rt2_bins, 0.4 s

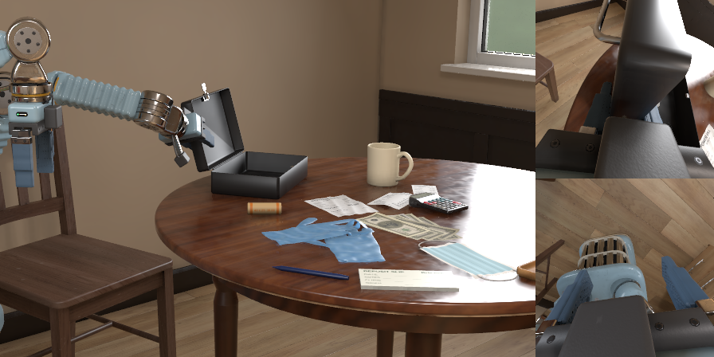R 424 -203 172, 0 0 -100, 0 -100 0, 94. L 624 374 115, 34 82 -46, 94 -24 26, 35. Camera 907 -1583 508, -6 97 -24, 100 7 1

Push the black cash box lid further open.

0 128 128 128 128 128 128 0 116 146 129 129 128 94 254
